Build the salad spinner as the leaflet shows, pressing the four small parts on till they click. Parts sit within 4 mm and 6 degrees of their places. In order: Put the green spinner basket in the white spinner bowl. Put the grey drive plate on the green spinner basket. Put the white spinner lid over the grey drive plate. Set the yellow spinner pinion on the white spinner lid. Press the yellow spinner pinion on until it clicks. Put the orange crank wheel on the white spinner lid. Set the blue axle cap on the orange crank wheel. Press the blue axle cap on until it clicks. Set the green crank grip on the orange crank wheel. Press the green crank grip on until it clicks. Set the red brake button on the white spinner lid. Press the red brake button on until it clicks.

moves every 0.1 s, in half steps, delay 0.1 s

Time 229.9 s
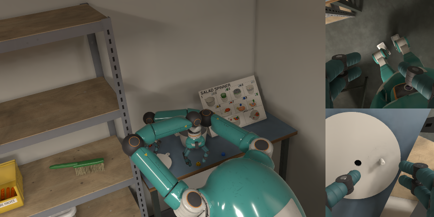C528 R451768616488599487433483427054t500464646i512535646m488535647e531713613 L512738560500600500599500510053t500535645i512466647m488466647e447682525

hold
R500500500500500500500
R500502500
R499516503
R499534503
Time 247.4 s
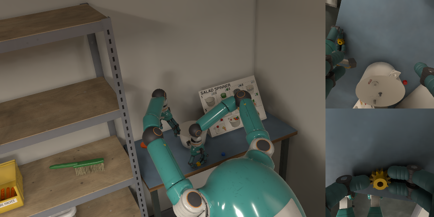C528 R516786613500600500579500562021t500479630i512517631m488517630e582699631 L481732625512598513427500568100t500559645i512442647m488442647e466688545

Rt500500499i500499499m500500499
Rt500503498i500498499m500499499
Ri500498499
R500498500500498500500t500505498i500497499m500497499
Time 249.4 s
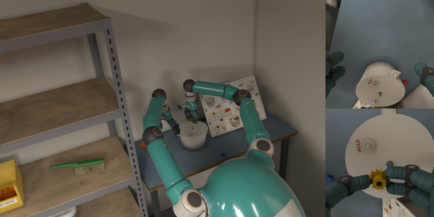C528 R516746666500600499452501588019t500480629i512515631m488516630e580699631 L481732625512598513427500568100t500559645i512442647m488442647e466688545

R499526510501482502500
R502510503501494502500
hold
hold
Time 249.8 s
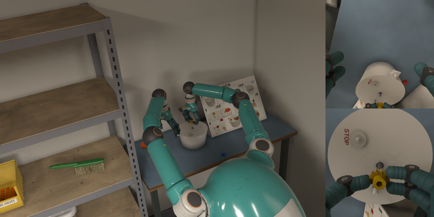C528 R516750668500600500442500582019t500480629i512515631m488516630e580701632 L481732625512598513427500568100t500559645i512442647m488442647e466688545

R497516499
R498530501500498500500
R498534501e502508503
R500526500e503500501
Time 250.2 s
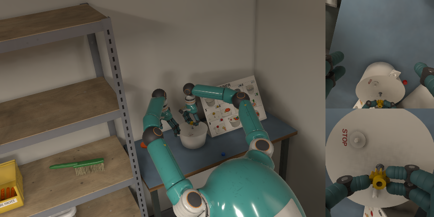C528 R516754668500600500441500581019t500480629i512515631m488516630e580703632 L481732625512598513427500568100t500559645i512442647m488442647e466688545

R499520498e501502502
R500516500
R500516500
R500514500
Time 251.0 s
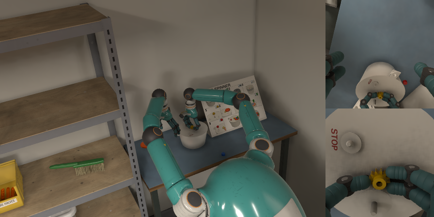C528 R516760668500600500441500581019t500480629i512515631m488516630e581704633 L481732625512598513427500568100t500559645i512442647m488442647e466688545

Rt500501500i500499500m500499500
Rt500499500i500501500m500501500
Rt500498500i500502500m500502500
Rt500497500i500503500m500504500
R500500500t500496500i500504500m500504500
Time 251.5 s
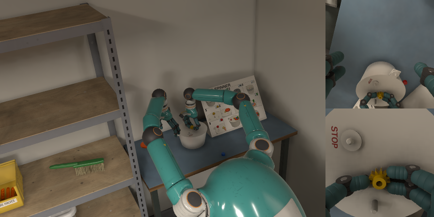C528 R515760668500600500441500581022t500478630i512517631m488517630e581704633 L481732625512598513427500568100t500559645i512442647m488442647e466688545

hold
Rt500499500i500504500m500503500
Rt500501500
hold
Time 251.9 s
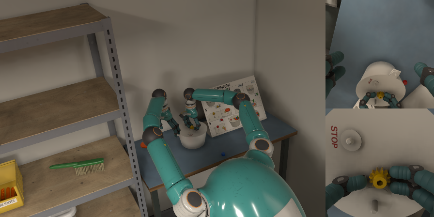C528 R516760668500600500441500581029t500475630i512521631m488521630e581704633 L481732625512598513427500568100t500559645i512442647m488442647e466688545

R500496500
R500482500
R498470501
R491474512
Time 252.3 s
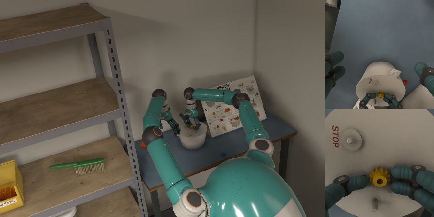C528 R516757668500600500441500581029t500476630i512523631m488522630e581703633 L481732625512598513427500568100t500559645i512442647m488442647e466688545

R485488522
R486504520
R493514511
R498518504
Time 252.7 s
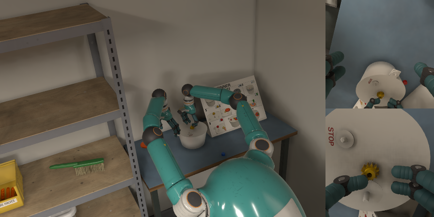C528 R513755671500600500441500581029t500476630i512523631m488522630e576704632 L480732625512598513427500568100t500559645i512442647m488442647e466688545

R498518501
R498526501
R499530503
Rt500498504
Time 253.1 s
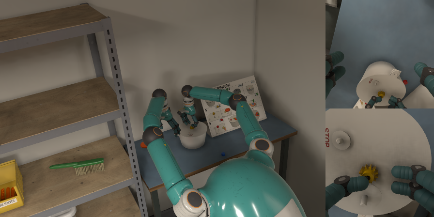C528 R513757671500600500441500581027t500478626i512523631m488522630e576705633 L481731625512598513427500568100t500559645i512442647m488442647e466688545

R500522504
R498504505t500497506
R498482505t500496507
R499460503t500497506
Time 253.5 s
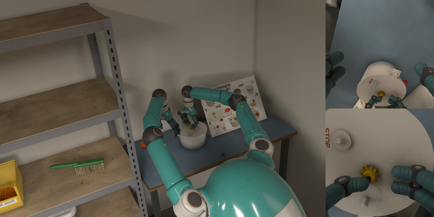C528 R513756672500600499441500581028t500477628i512523631m488522630e575704632 L481732625512598513427500568100t500559645i512442647m488442647e466688545

R500444500t500499502e491472489
R500442500t500501498
R500452500t500502497
R500472500
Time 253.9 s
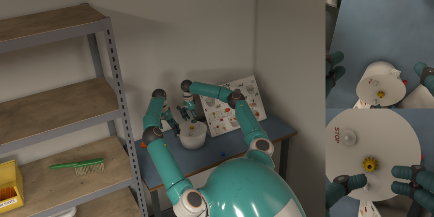C528 R513746672500600500441500581030t500476631i512523631m488522630e573700630 L481732625512598513427500568100t500559645i512442647m488442647e466688545

hold
R500500500
hold
hold
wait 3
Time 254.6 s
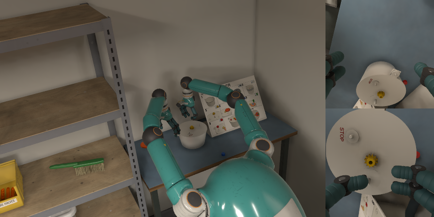C528 R513743672500600500441500581029t500477630i512523631m488522630e573699630 L481732625512598513427500568100t500559645i512442647m488442647e466688545

hold
B500499497
B501498489
B502497478
B504495467
B505493456
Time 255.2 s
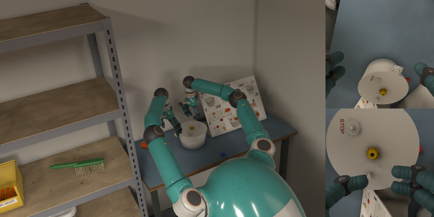C528 R521743674500600500445500584029t500477630i512523631m488522630e581699630 L486732629512598513430500571100t500559645i512442647m488442647e469688552

B505491446
B505489438
B506488431
B507488426
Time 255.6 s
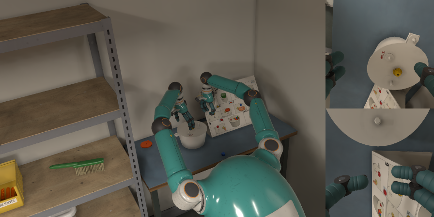C528 R552743682500600500460500592029t500477630i512523631m488522630e606699629 L511732644514598510443500582100t500559645i512442647m488442647e482688571

B507488422
B507487421
B507487421
R502500499 B507487423
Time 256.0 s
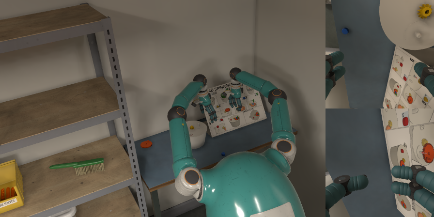C528 R597743685500600500482500598029t500477630i512523631m488522630e637699619 L548732656516599507463500593100t500559645i512442647m488442647e503688593

B506488426
B506489431
B506490439
B505491447
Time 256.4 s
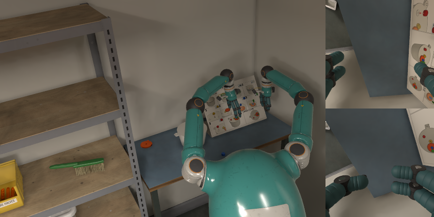C528 R638743677499600500504500600029t500477630i512523631m488522630e662699605 L584732660517599503484500599100t500559645i512442647m488442647e525688607

B504493457
B503495467
B502497478
B501498490
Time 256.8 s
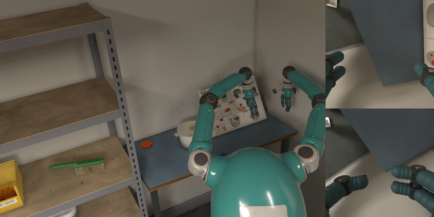C528 R660743669499600500516500599029t500477630i512523631m488522630e674699596 L604732659517599501496500600100t500559645i512442647m488442647e538688612

hold
hold
hold
hold
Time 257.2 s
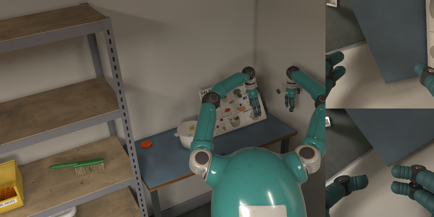C528 R661743668500600500516500599029t500477630i512523631m488522630e674699596 L606732659517598501497500600100t500559645i512442647m488442647e538688613

hold
L471500502500496500500t500492500i500506500m500506500
L438500505499492503500t500487500i500511500m500512500
L404500508499490503500i500511500m500512500
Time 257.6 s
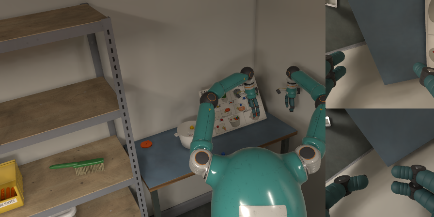C528 R662743668500600500516500599029t500477630i512523631m488522630e674699596 L599732659517599501494500600088t500552645i512447647m488447647e532686613

L383504509499488503500i500511500m500512500
L368508510500486504500t500497500i500505500m500505500
L368510510498484505500t500497500i500505500m500505500
L368514510498484505500t500495500i500505500m500504500
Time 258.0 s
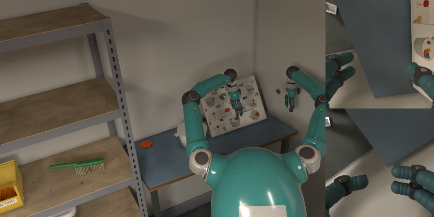C528 R661743668500600500516500599029t500477630i512523631m488522630e674699596 L573733661514599503484499599072t500545645i512456647m488457647e507684613

L370518509498486505500t500502500i500504500
L371520511498486504500t500498500m500502500
L371522511498486504500t500497500m500502500
L371524511498486505500t500493500i500504500m500504500
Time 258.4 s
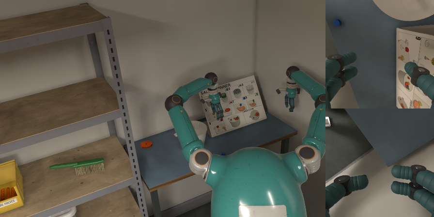C528 R662743668500600500516500599029t500477630i512523631m488522630e674699596 L545738663511599503473500596066t500543645i512460647m488460647e487686609

L371526511498486505500t500499500i500501500m500501500
L370528509498486505500t500499500m500499500
L371530511498486505500t500501500
L372532510498486504500i500499500
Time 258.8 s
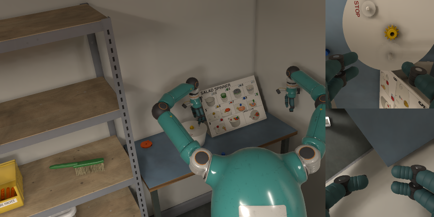C528 R661743668500600500516500599029t500477630i512523631m488522630e674699596 L517744666508600503463500593062t500540645i512461647m488461647e471692603

L372534510498486504500
L374538509498486505500e456522472
L375538511500486504500e463520475
L375538511500486504500e469522481
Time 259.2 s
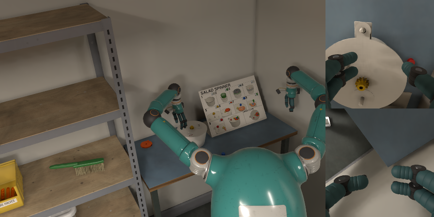C528 R662743668500600500516500599029t500477630i512523631m488522630e674699596 L490751668505600503454500589063t500541645i512461647m488461647e461697597

L374542509498486504500
L375542511498486504500
L375544511498486505500
L379546509498486505500
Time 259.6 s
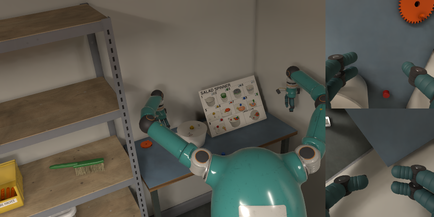C528 R662743668500600500516500599029t500477630i512523631m488522630e674699596 L463761670502600501445500583063t500541645i512461647m488461647e457703595

L385546508498488504500
L406538509499490503500
L433526508499492503500
L467514503
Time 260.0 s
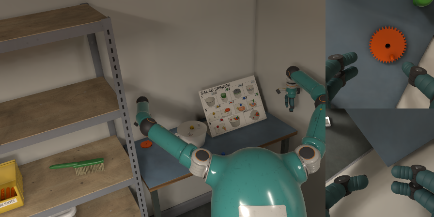C528 R661743668500600500516500599029t500477630i512523631m488522630e674699596 L442769672501600500438501579063t500541645i512461647m488461647e458709599

L491504500
hold
hold
L498516501
L497534502
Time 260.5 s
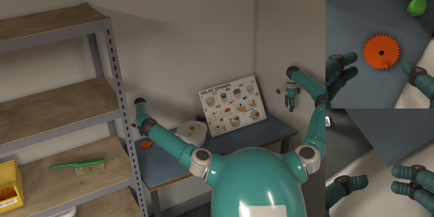C528 R662743668500600500516500599029t500477630i512523631m488522630e674699596 L441769672500600500438500578063t500541645i512461647m488461647e458710600

L498542504e502510503
L499540503e502508503
L500532500
L500522500t500496500i500504500m500504500
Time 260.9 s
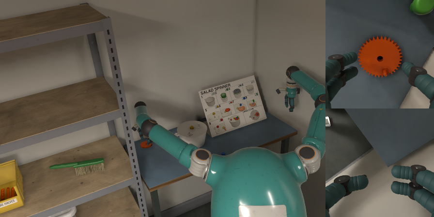C528 R662743668500600500516500599029t500477630i512523631m488522630e674699596 L440778672500600500438500578063t500541645i512461647m488461647e458712600

L500510500t500495500i500505500m500505500
L500504500t500495500i500505500m500505500
Lt500495500i500505500m500505500
Lt500495500i500505500m500505500
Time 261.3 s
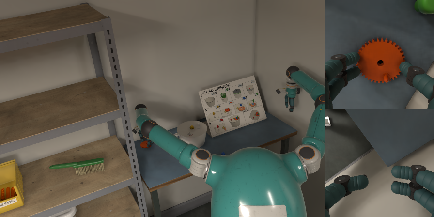C528 R662743668500600500516500599029t500477630i512523631m488522630e674699596 L440780672500600500438500578054t500536646i512465647m488465647e458713601

Lt500497500i500502500m500502500
Lt500492499i500506499m500505499
Lt500488497i500510498m500508498
L500496500t500487497m500509498
L503480501
L509458500
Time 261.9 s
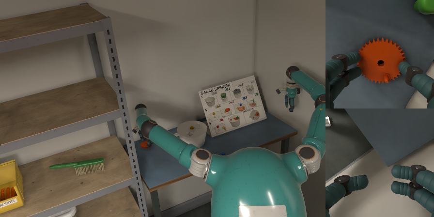C528 R661743668500600500516500599029t500477630i512523631m488522630e674699596 L441779672500600500438500578053t500535646i512465647m488466647e458712600

L532434500
L557420500
L582422499
L598432500
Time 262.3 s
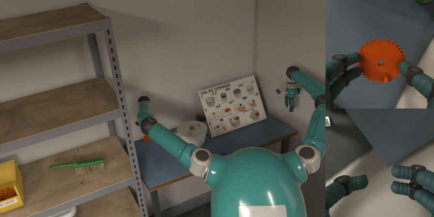C528 R662743668500600500516500599029t500477630i512523631m488522630e674699596 L452763672500600500438500578053t500535646i512465647m488466647e458705598

L608440501500506500500e518464499
L610448500500514500500e524464505
L614454498500524500500
L616458499499532498500
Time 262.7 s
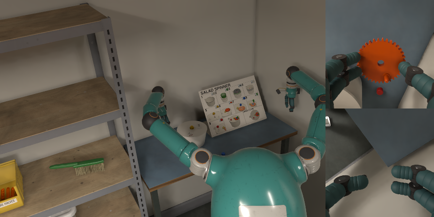C528 R662743668500600500516500599029t500477630i512523631m488522630e674699596 L475752672499600501446499584053t500535646i512465647m488466647e462698599

L617464500499536498500
L617468500499538498500
L619472499500538500500
L621478498500538500500e555476529
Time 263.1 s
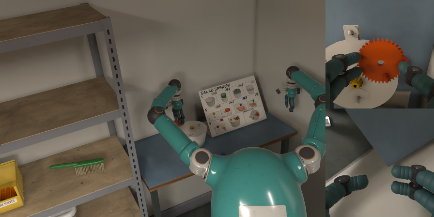C528 R661743668500600500516500599029t500477630i512523631m488522630e674699596 L501744672500600500471500596053t500535646i512465647m488466647e471694604

L618486498499538498500
L609496498499536498500
L581512500499526498500
L551522501500516500500
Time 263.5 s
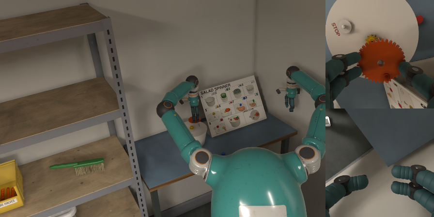C528 R662743668500600500516500599029t500477630i512523631m488522630e674699596 L523743671500600500496500600053t500535646i512465647m488466647e482692610

L522518499
hold
L500500500501500497500
hold
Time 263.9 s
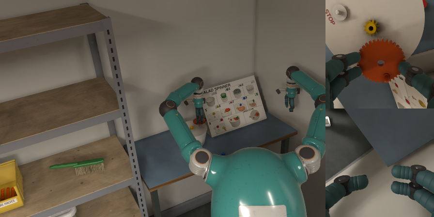C528 R661743668500600500516500599029t500477630i512523631m488522630e674699596 L526746671500600500499500600053t500535646i512465647m488466647e483692611

L498502501
L496510500
L493520499
L494522501
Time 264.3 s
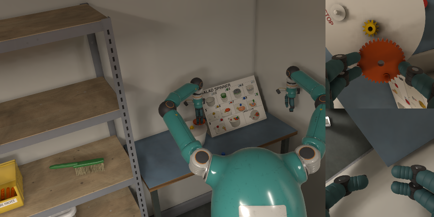C528 R662743668500600500516500599029t500477630i512523631m488522630e674699596 L525748671501600500499500600053t500535646i512465647m488466647e482693610

L498520501
L500516500
L500516500
L500516500
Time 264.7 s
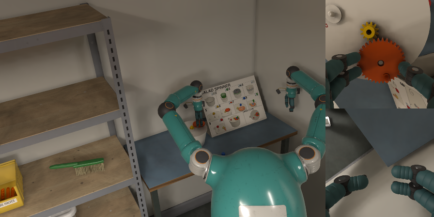C528 R662743668500600500516500599029t500477630i512523631m488522630e674699596 L525752671500600500499500600053t500535646i512465647m488466647e481695611

L500516500
hold
hold
hold
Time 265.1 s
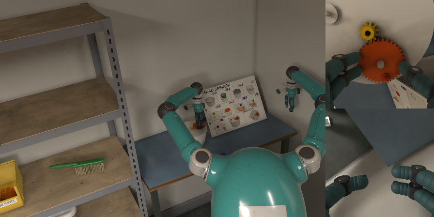C528 R662743668500600500516500599029t500477630i512523631m488522630e674699596 L525754671500600500499500600053t500535646i512465647m488466647e481695611

hold
hold
L497502499
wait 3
Lt500489497i500509498m500508498
Lt500496499i500503499m500502499
Lt500504500i500496500m500495500
L500500500t500506500i500494500m500493500
Lt500507500i500493500m500492500
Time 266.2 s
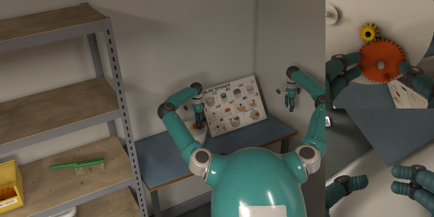C528 R662743668500600500516500599029t500477630i512523631m488522630e674699596 L525754671500600500499500600055t500537645i512464647m488465646e481696611

Lt500505500i500496500m500496500
hold
hold
L500496500t500499500
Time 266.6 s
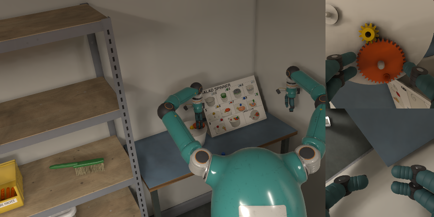C528 R662743668500600500516500599029t500477630i512523631m488522630e674699596 L525754671500600500499500600067t500543645i512459647m488459646e481695611

L500488500t500499500
L504480495500498500500t500492500i500508500m500508500
L509470488t500488500i500512500m500512500e508478493
L522474467498496501500t500488500i500512500m500512500e499478487
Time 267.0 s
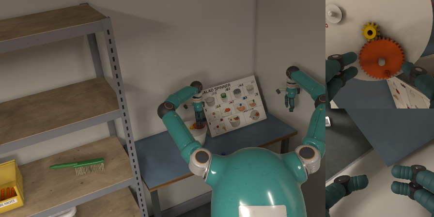C528 R661743668500600500516500599029t500477630i512523631m488522630e674699596 L526750670500600500498500600054t500536645i512465647m488465647e481693610

L542490440500494500500t500488500i500512500m500512500e490480483
L555512418500492500500t500498500i500502500m500501500
L562528407500492500500t500494499i500505499m500505499
L564540406500492500500t500498500i500502500m500502500
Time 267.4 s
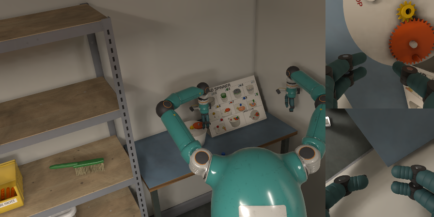C528 R661743668500600500516500599029t500477630i512523631m488522630e674699596 L536751654500600500493500600037t500527645i512473647m488473646e479690607

L562550407500492500500t500495499i500505499m500504499
L558560412497494499500t500498500i500503500m500502500e508514514
L553570419497494499500t500498500e516518521
L543568434499494498500t500494498i500505499m500505499
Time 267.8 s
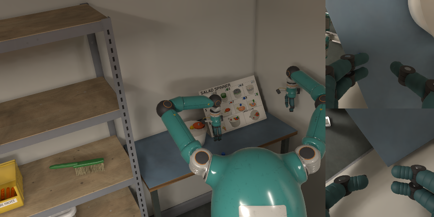C528 R661743668500600500516500599029t500477630i512523631m488522630e674699596 L549764636499600500488500599030t500523645i512477646m488476646e481691609

L531554453499496498500t500500501i500501500m500500501
L519534473t500496499i500504499m500503499
L507516489t500502501i500499501m500500501
hold
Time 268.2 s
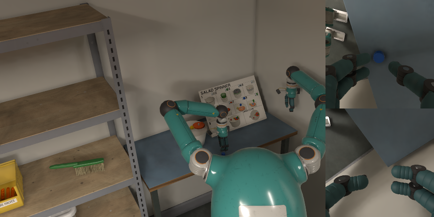C528 R662743668500600500516500599029t500477630i512523631m488522630e674699596 L553772629500600500486500599024t500520645i512480646m488479646e484693611

hold
hold
L504514502
L506530503
L505538502
